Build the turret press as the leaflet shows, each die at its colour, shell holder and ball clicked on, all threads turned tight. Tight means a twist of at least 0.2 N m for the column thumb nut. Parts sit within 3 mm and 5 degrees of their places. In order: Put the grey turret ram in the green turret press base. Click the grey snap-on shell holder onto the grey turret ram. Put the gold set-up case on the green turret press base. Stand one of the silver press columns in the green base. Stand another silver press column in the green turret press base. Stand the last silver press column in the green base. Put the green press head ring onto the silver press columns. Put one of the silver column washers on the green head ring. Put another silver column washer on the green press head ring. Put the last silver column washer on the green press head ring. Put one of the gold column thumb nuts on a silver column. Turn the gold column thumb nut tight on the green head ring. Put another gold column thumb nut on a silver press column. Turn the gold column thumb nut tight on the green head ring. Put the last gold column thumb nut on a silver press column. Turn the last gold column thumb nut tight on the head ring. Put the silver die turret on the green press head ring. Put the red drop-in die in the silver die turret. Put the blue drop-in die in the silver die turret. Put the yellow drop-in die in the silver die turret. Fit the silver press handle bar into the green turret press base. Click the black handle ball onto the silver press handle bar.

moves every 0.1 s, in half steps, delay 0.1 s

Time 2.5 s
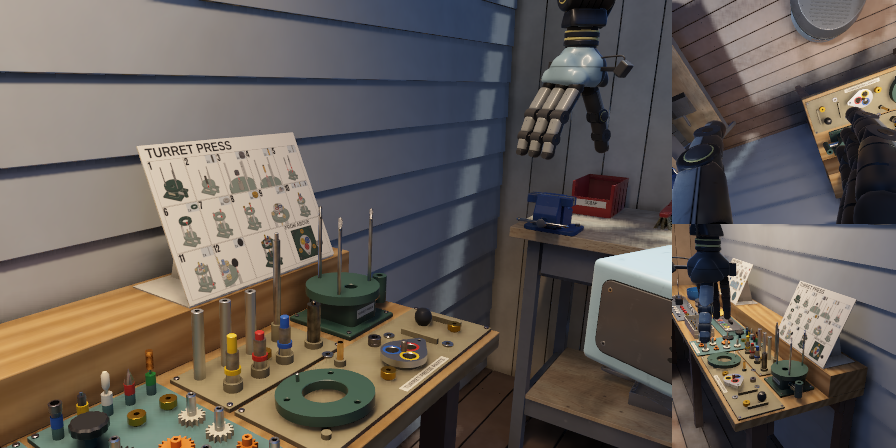C514 R612530527500600500413500451152t500408676i530590678m500590678r470590678e614404426

hold
Ri500503499r500503499
Ri500513494r500513494
Ri500520490r500520490
Ri500528482r500528482
Ri500522485r500522485
Ri500515489r500515489
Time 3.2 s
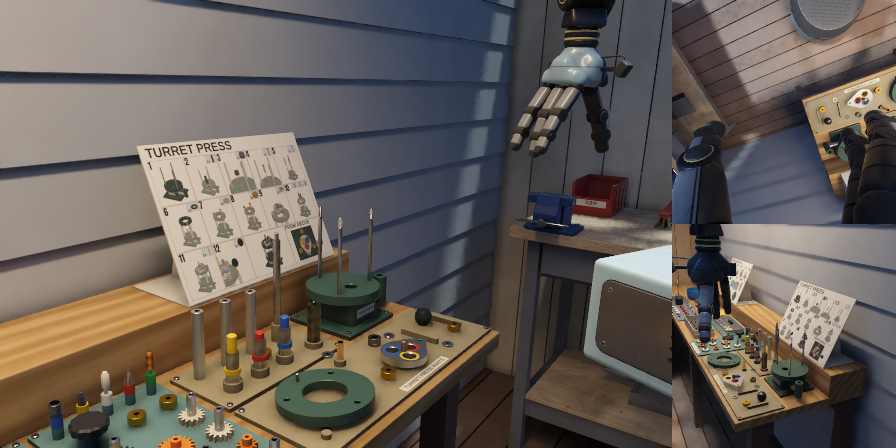C514 R612530527500600500413500451152t500407676i530614666m500590678r470614666e614404426

Ri500507494r500507494
hold
Ri500501499r500501499
R493506498t500504500m500497500
R482514496500498500500t500507500m500493500
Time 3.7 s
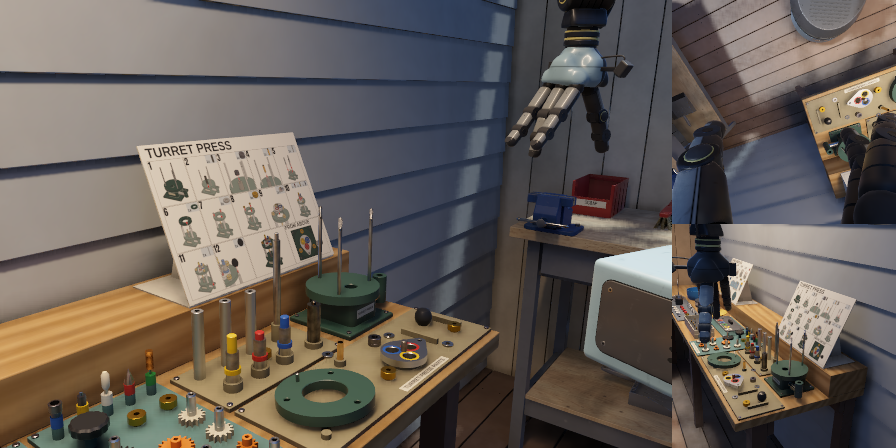C514 R611530527500600500413500451152t500407676i530621660m500590678r470621660e614404426

R462520493500496500500t500510500m500490500
R442522488500494500500t500511500m500490500
R423522482498492501500t500510499m500490499
R407522478498492501500t500508499m500489499
R399522480500490503500t500507499m500489499
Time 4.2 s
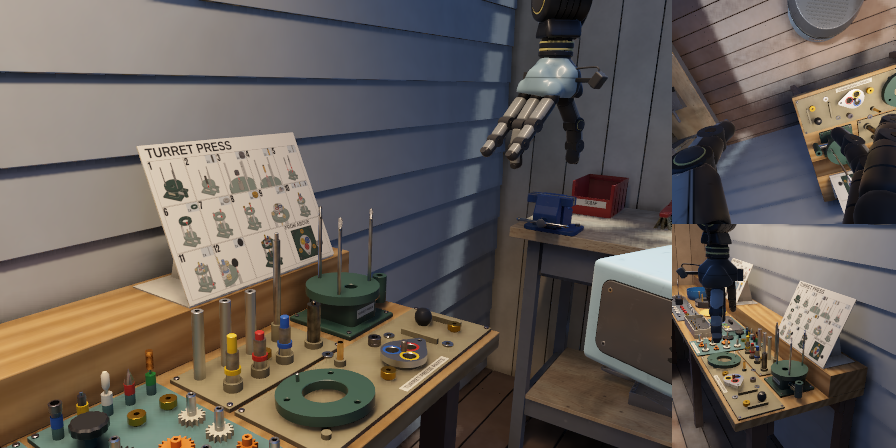C514 R597535524499600499416499446129t500422676i530623659m500575678r470623659e610405427

R395520478500490503500t500506500m500490500
R396518477498490501500t500506500m500490500
R395518478498490501500t500507500m500489500
R396518479500490503500t500508500m500488500
R396518479500490503500t500509500m500488500
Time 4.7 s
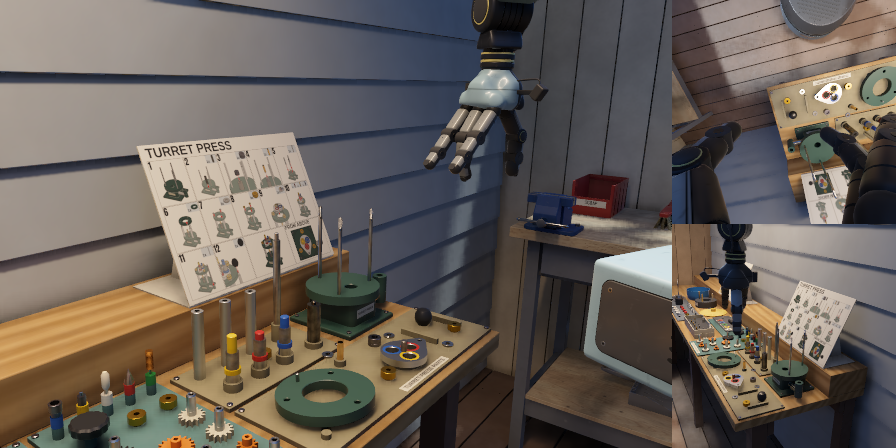C514 R569541518498600498421498439104t500431676i530623659m500559678r470623659e600406428

R395516478500490503500t500509500m500488500
R395516478500490503500t500509500m500488500e451514504
R396516477500490503500t500509500m500488500e451516504
R395518475498488501500t500509500m500488500
R397518478498488501500t500509500m500488500
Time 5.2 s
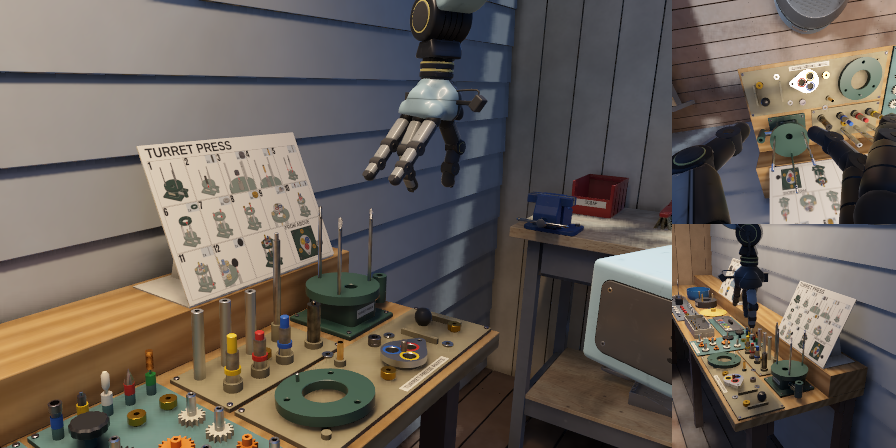C514 R541545512497600497427496432075t500443676i530623659m500541678r470623659e588410430

R395518478500490503500t500509500m500490500
R395518478500490503500t500511500m500495500
R396518477500490503500t500512500m500497500
R397518478498490501500t500512500
R400520479498490501500t500512500
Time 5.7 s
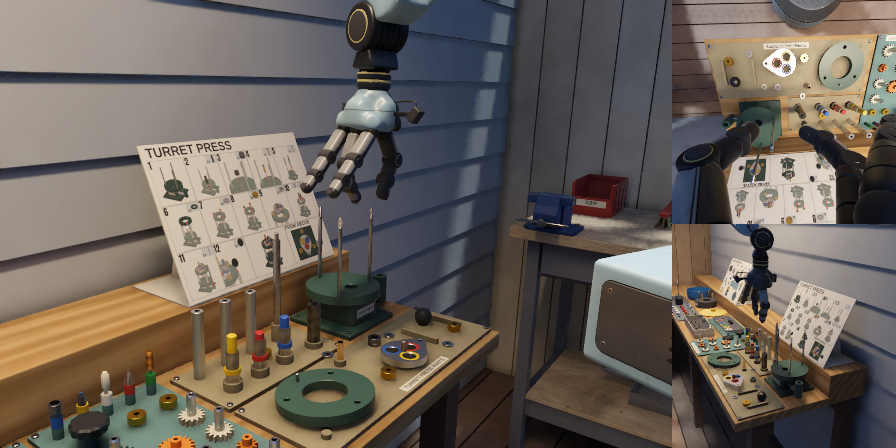C514 R512550507496600496434494425050t500457676i530623659m500530678r470623659e575417433

R411520480500492503500t500502499m500496499
R428520483500494503500t500508498i500499501m500485496r500499501
R450518489501496502500t500502500i500502498m500500501r500502498
R471520494501496502500t500504500m500504501
R486532498t500501500m500504501
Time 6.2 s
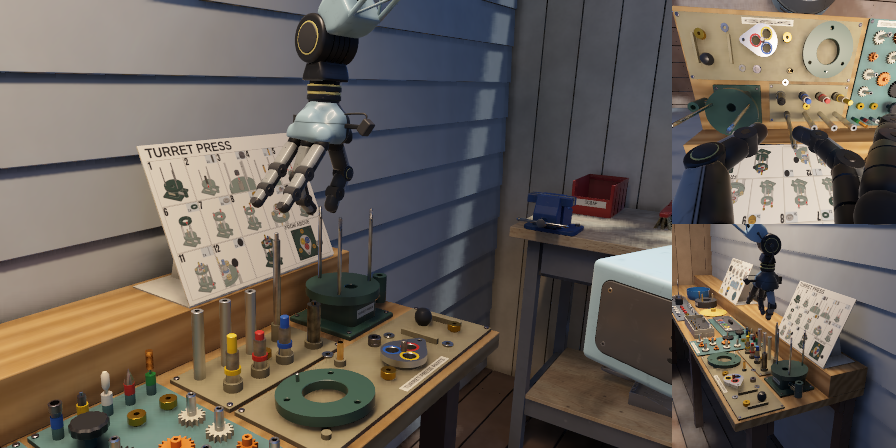C514 R494555503496600495438493421032t500466675i530622659m500521676r470622659e564425435

R497548500t500502501i500503497m500504501r500503497
R500568500t500502500e480530517
R500586500e475538520
R499594498t500501500i500504496m500501500r500504496
R503592500
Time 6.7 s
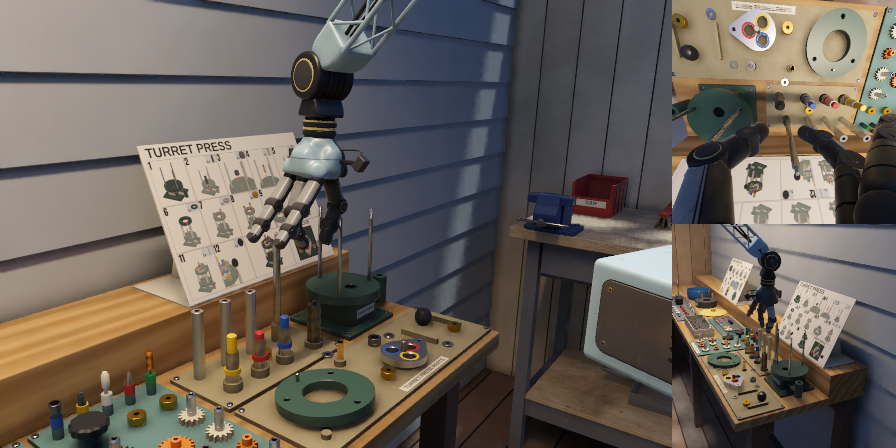C514 R492573502496600495439493421038t500468676i530622660m500529678r470622660e559433439

R503578500
R503560500
R500540500
R500524500
R500512500
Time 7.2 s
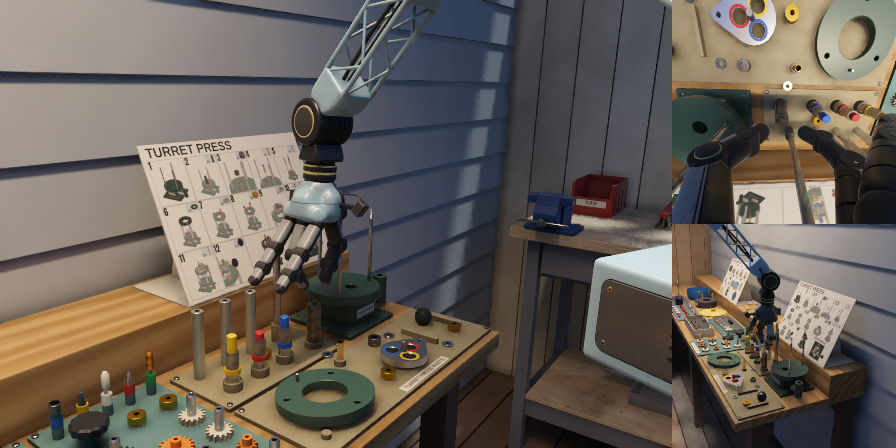C514 R492590502496600495439493421038t500468676i530622659m500529678r470622659e556443445

R502506499
R502504499
R500504500
hold
hold
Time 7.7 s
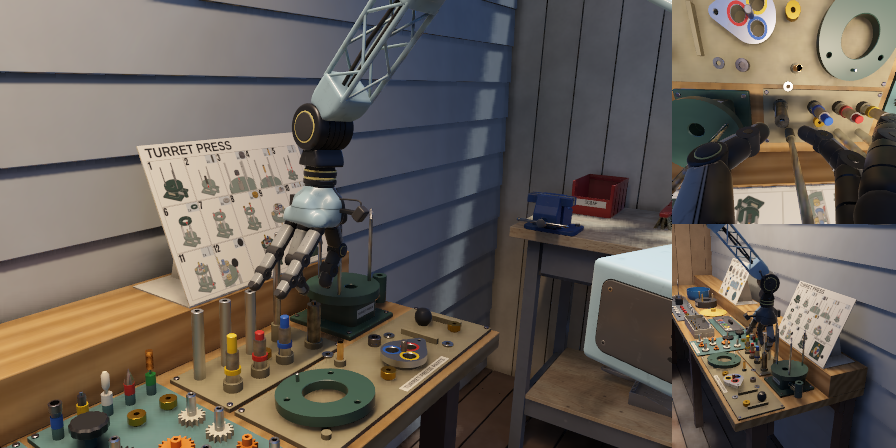C514 R492592502495600495439493421038t500468676i530622659m500529678r470622659e555444446

hold
R500512500
R498526501499500498500
R498536501
R498538501
R502532499
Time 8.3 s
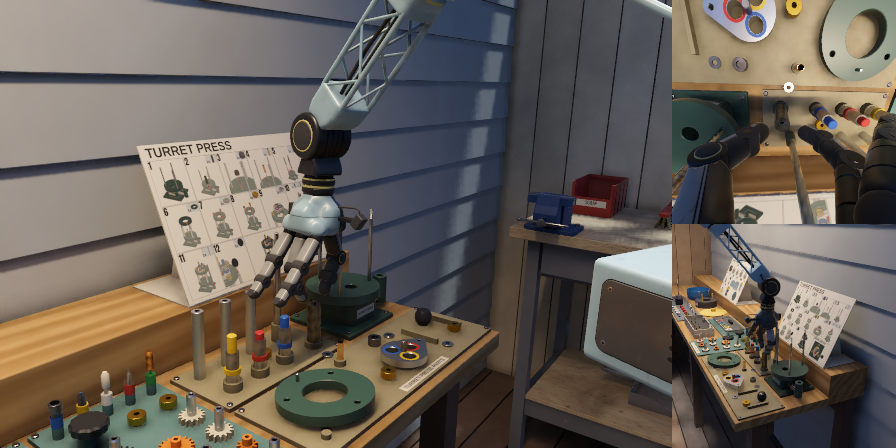C514 R492596503496600494439493421038t500468676i530622659m500529678r470622659e554448447

R502524499
R500514500
R500510500
hold
hold
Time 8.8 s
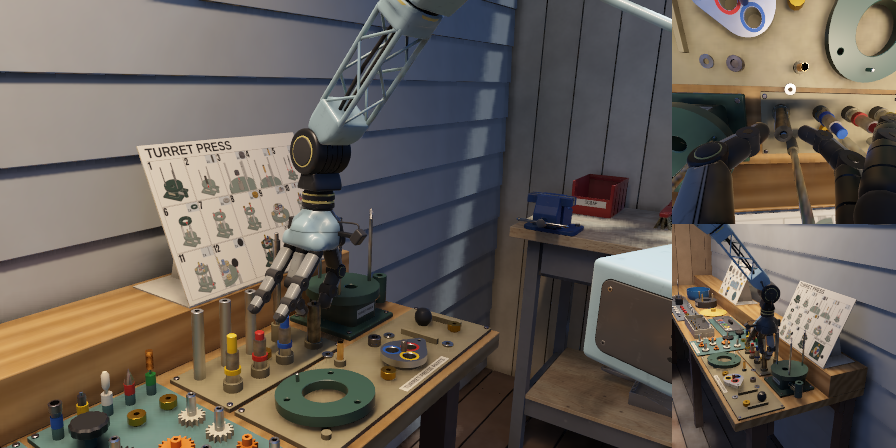C514 R492602503496600494439493421038t500468676i530622659m500529678r470622659e552452449

hold
Rt500501500i500503497m500498500r500503497
Rt500505500m500495500
hold
Rt500505500i500503497m500495500r500503497
Rt500505500m500495500
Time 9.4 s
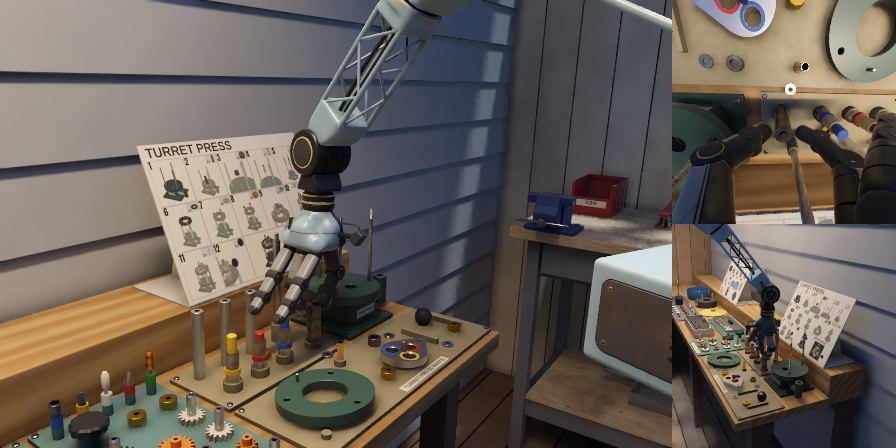C514 R492602503496600494439493421030t500472676i530621660m500525678r470621660e552452449

Rt500505500m500495500
Rt500505500m500495500
Rt500499500m500495500
Rt500504498i500503497m500493497r500503497
Rt500513495i500500499m500480491r500500499
Rt500522491i500497503m500470485r500497503
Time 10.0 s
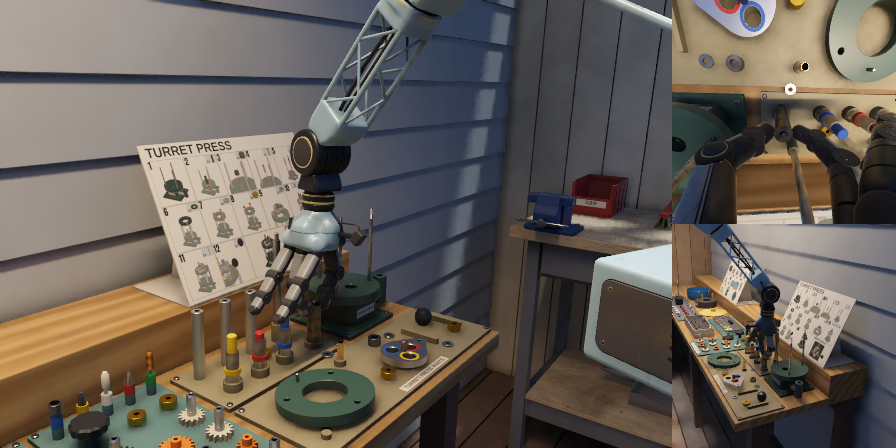C514 R492602503496600494439493421022t500475676i530621661m500520678r470621661e552452449

Rt500523490i500494505m500468484r500494505
R500496500t500522491i500494505r500494505
R500480500i500493505r500493505
R500458500
R503430500i500496503r500496503
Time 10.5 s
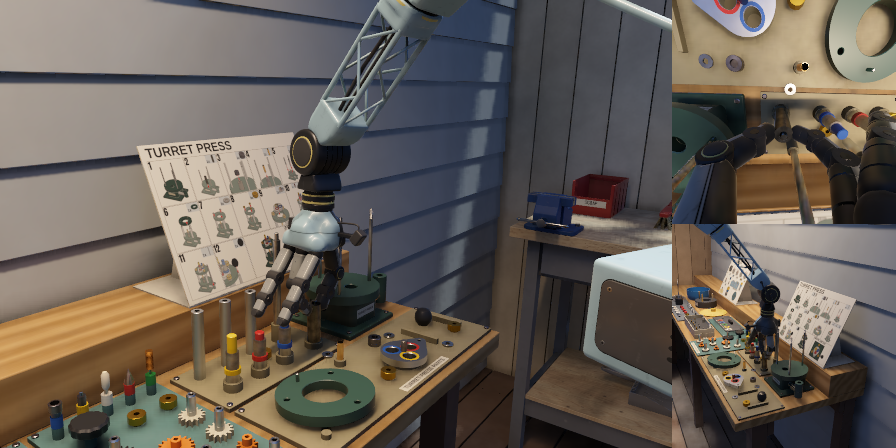C514 R492602503496600494439493421018t500477675i530612667m500519677r470612667e553451449

R503408500500502500500i500496503r500496503e518446474
R504394505500506500500e519440469
R504388509500512500500i500499501r500499501e521440467
R507388517500522500500e522444469
R512390523497530500500e522452472
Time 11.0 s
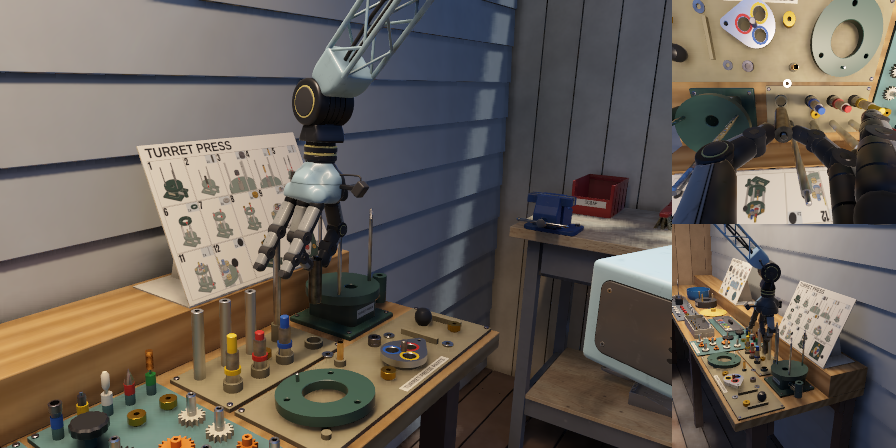C514 R492578504495600495436493424018t500477675i530607671m500519677r470607671e558437442

R515392531497540500500
R520394537500550500500
R524400547500562500500
R528408556499572498500
R532430561499578498500
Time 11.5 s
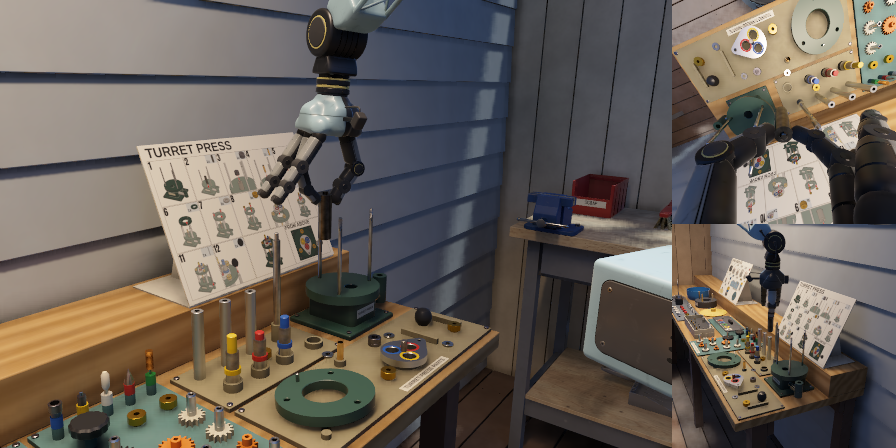C514 R497550512493600497410493456018t500477675i530606672m500519677r470606671e563425434

R532452564502582499500
R533482562502584499500
R532512561500582500500
R527554554500572500500
R523584545502558499500
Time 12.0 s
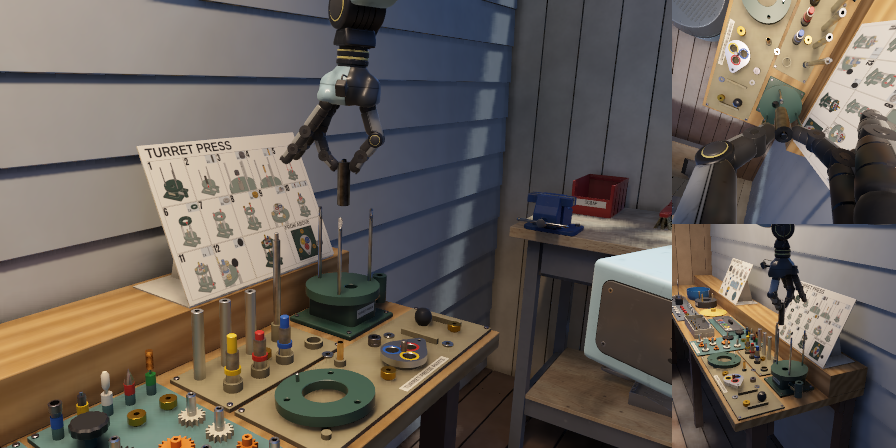C514 R506541529493600502405493531018t500477675i530606672m500519677r470606672e561427434

R516602528502540499500e467554526
R508606514502522499500e470552524
R504604505503508500500e476548525
R501594502503502500500
R502574499
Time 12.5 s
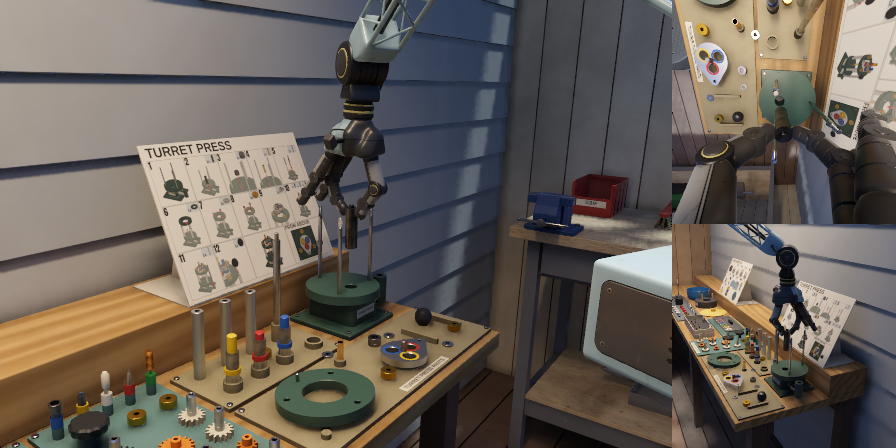C514 R509564536495600503420494560018t500477675i530606672m500519677r470606672e554441442

R500554497
R502532499
R502516499
R500506500
R499506498
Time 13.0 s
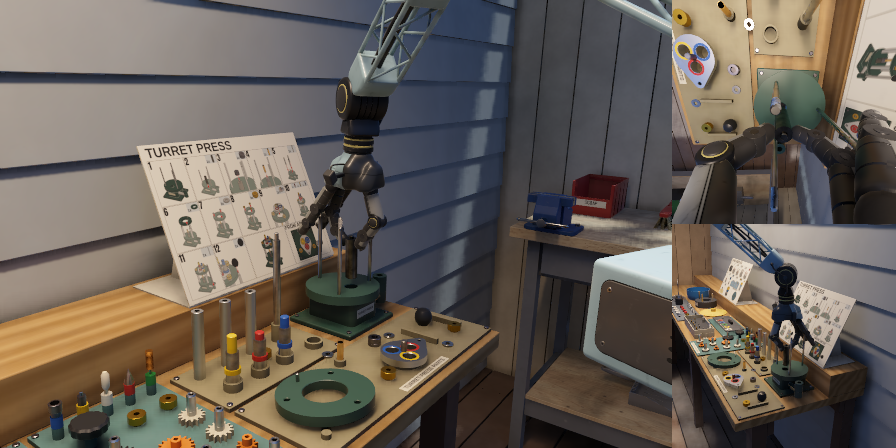C514 R510580537495600504421494560018t500477675i530606672m500519677r470606672e552447446

hold
hold
R502498499
hold
hold
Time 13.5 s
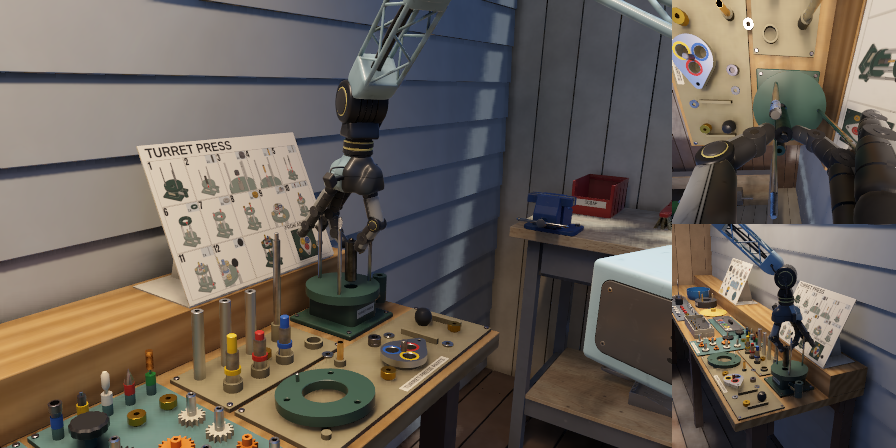C514 R509581536495600504421493560018t500477675i530606672m500519677r470606672e552448446

hold
R502504499498500501500
R502510499
R503514500500500503500
R502514499
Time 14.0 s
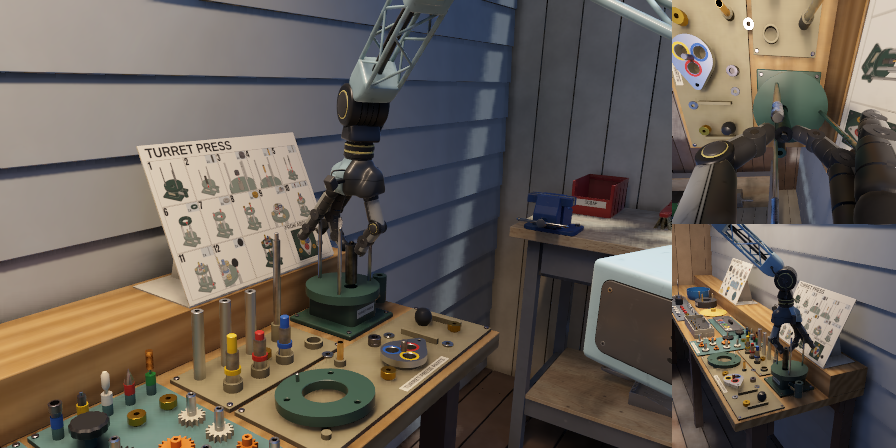C514 R510583536494600504421493560018t500477675i530606672m500519677r470606672e552449447

R502510499
R500506500
hold
R502498499
hold
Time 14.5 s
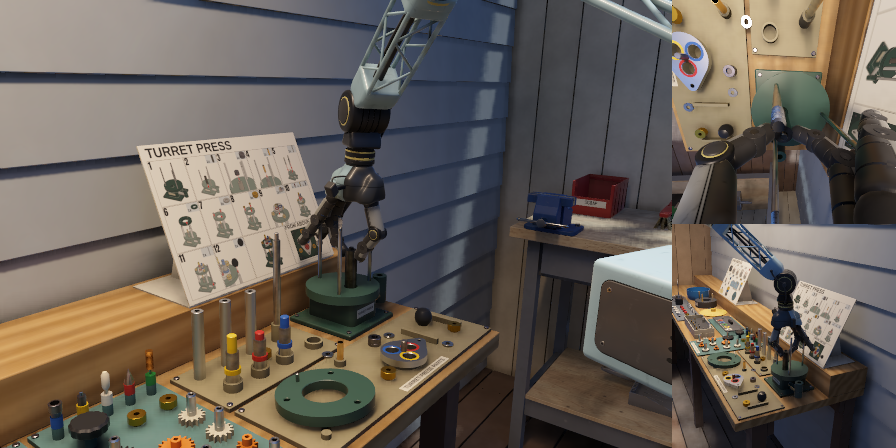C514 R510586536493600504421493560018t500477675i530606672m500519677r470606672e552450448

hold
R500510500
R500522500
R500534500
R500540500
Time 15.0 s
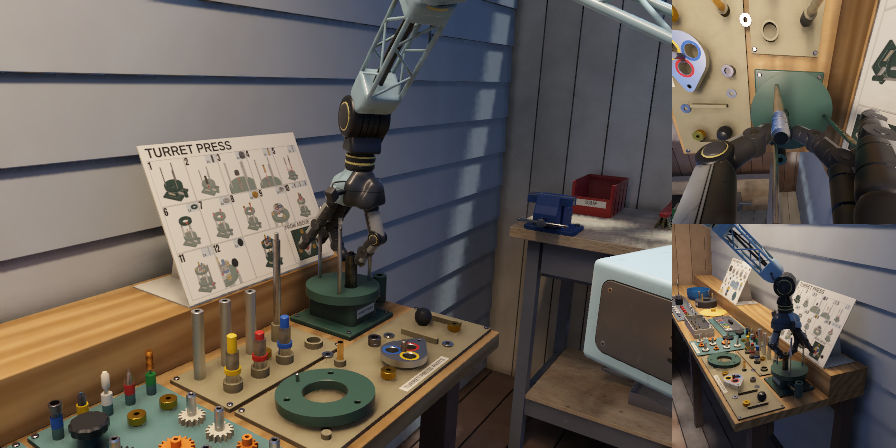C514 R510589536493600504421492560018t500477675i530606672m500519677r470606672e552451448

R502536499
R502526499500500500500
R502516499
R500508500
R500502500
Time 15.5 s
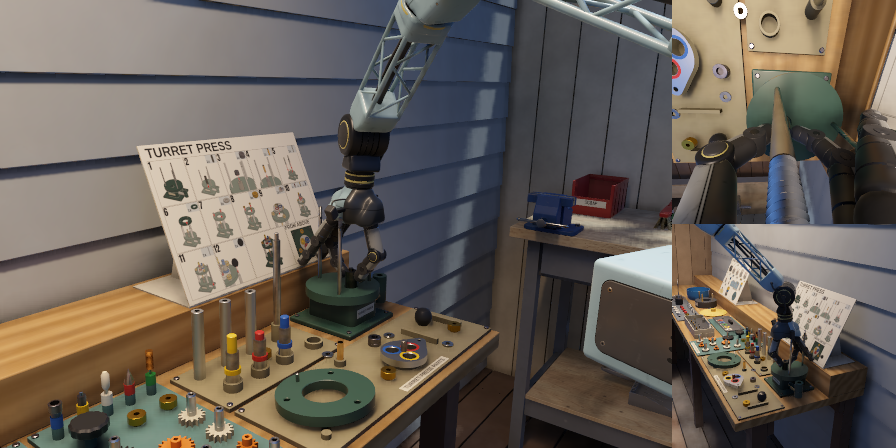C514 R510597536494600504421493560018t500477675i530606672m500519677r470606672e551457451

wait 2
R500502500t500511496i500501499m500483493r500501499
R500500500t500500501i500501500m500499500r500501500
Rt500499500m500501500
Ri500501499r500501499
Rt500499499
R500498500m500500499
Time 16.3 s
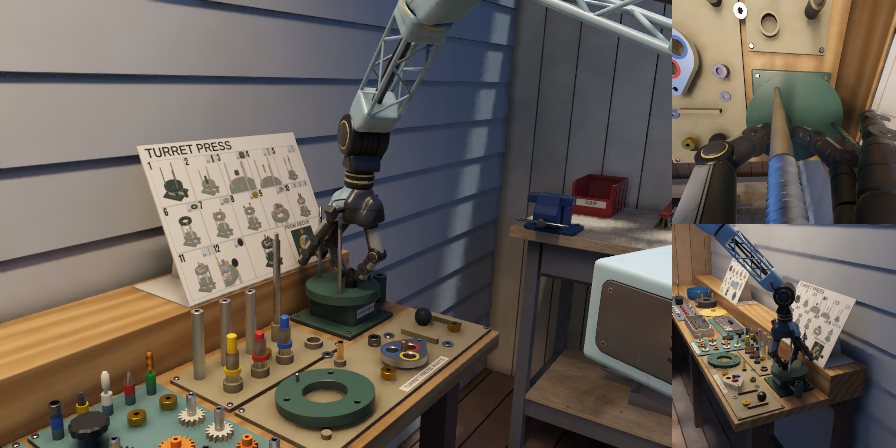C514 R510597536494600504421493560022t500475675i530606672m500521678r470606672e551457451

R500482500t500495500i500502499m500505500r500502499
R500464500t500492500i500510493m500509500r500510493
R500450500i500513490r500513490
R502446499t500496500i500511492r500511492
R500442500i500510492m500501500r500510492
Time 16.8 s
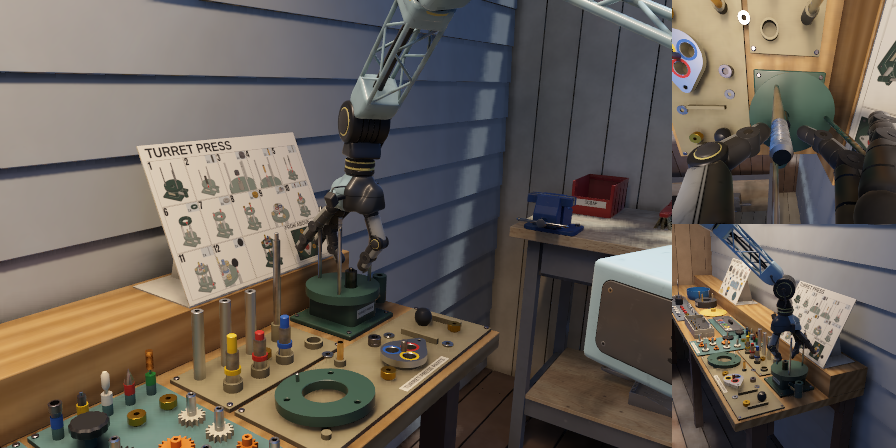C514 R510589536493600504421492560037t500468675i530615665m500529678r470615665e552453449

R502438499t500501501i500507494r500507494
R500424500i500504496r500504496
R502414499499502498500i500504496r500504496e506458474
R503406490499520498500e499452461
R506410481499542498500e492448451
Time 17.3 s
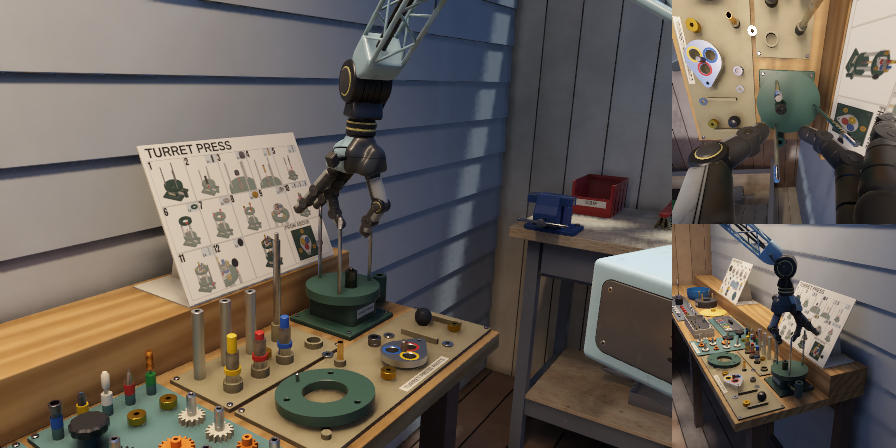C514 R510570536494600504422493562037t500469676i530620661m500529678r470620661e555442444

R509430471499560498500e484454447
R511456465499574498500e474466447
R512478462496580498500
R512486462496580498500
R515498462498580497500
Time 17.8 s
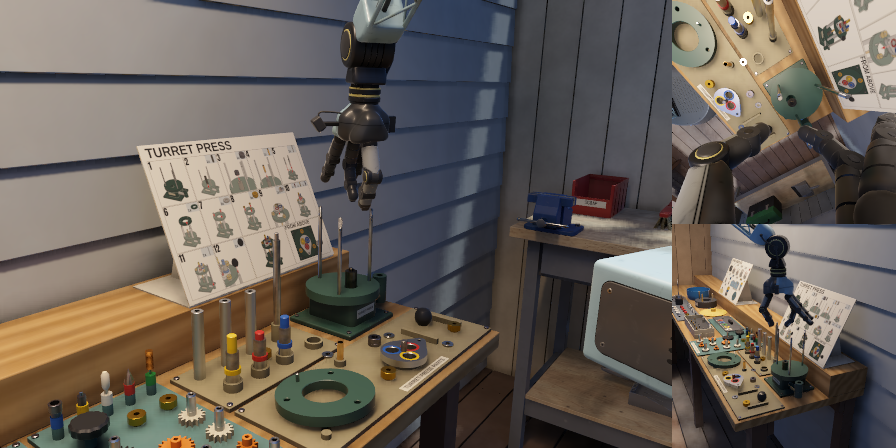C514 R513556527497600505474495596037t500469676i530621660m500529678r470621660e550431430

R513506463499580498500
R513514463499580498500
R513520463497580500500
R515530462497580500500e460514469
R515538462497580500500e457520472
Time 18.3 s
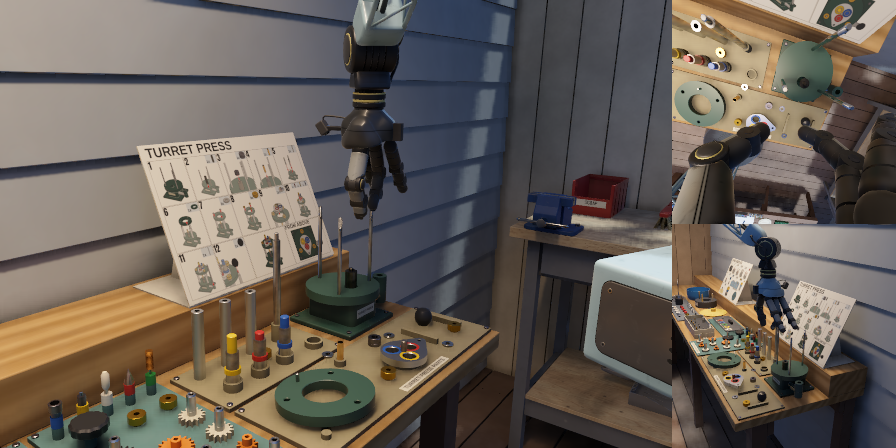C514 R516559517501600503547496588037t500469676i530621660m500529678r470621660e542430421

R512554462497580500500
R514568465498580501500
R514586468498572501500
R512596472500560500500
R507604480500544500500
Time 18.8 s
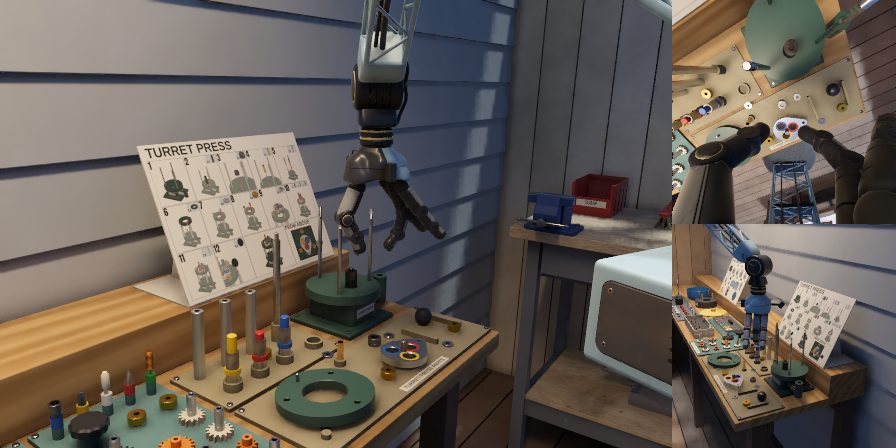C514 R520577508502600500594499535037t500469676i530621660m500529678r470621660e531437416

R505604486500530500500
R505598494500516500500
R503586498e482552523
R499568498e486544518
R499550498
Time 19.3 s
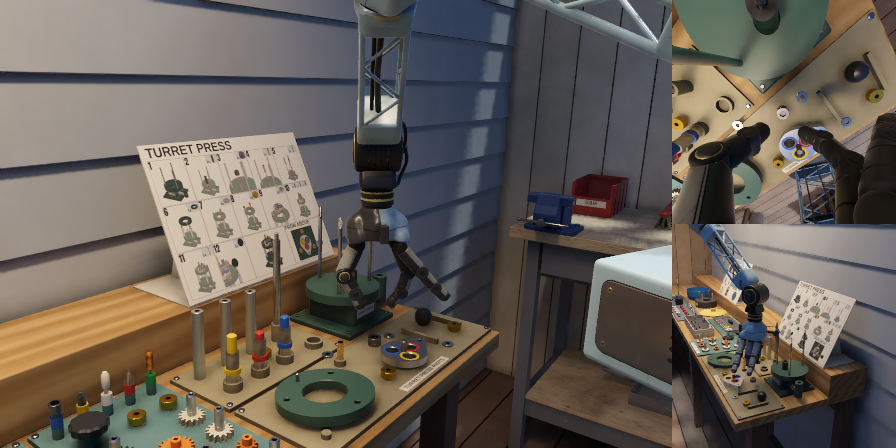C514 R521601505502600499599498516037t500469676i530621660m500529678r470621660e524452422

R502532499
R503518500
R500512500
R500508500
R500504500
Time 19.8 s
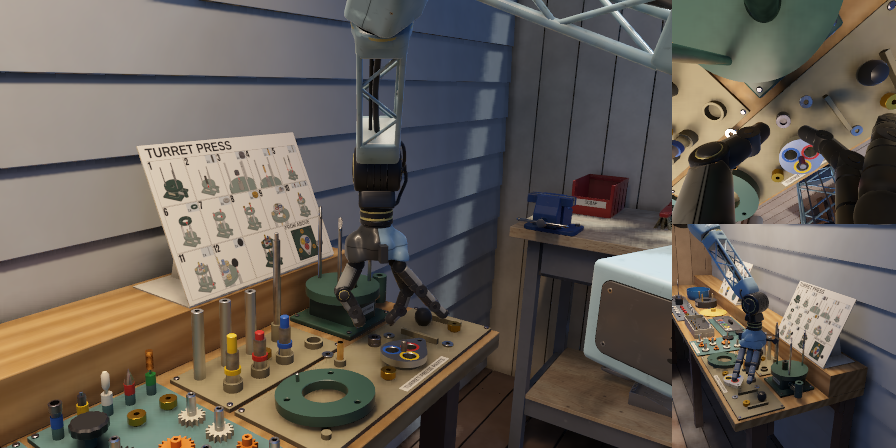C514 R521610505502600499599498517037t500469676i530621660m500529678r470621660e523458425

hold
R500500500
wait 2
R502516499501502502500
R500534497
R502540499
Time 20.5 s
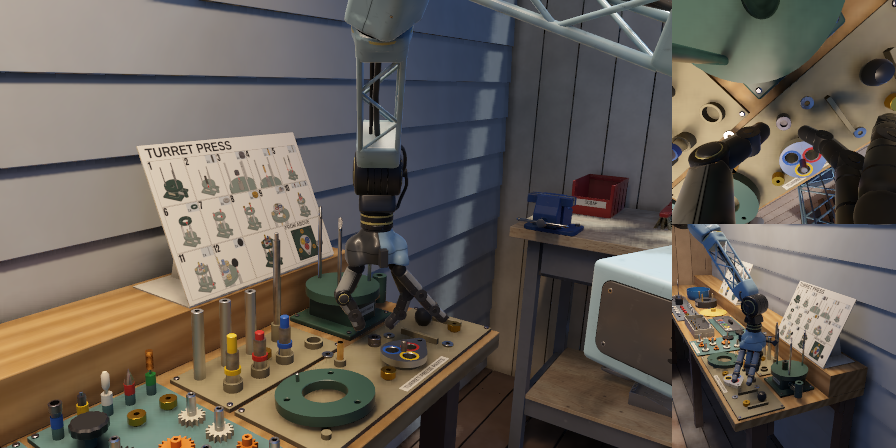C514 R521613505501600500599499516037t500469676i530621660m500529678r470621660e523459425

R499532498
R500522497
R500512500
hold
Rt500499500
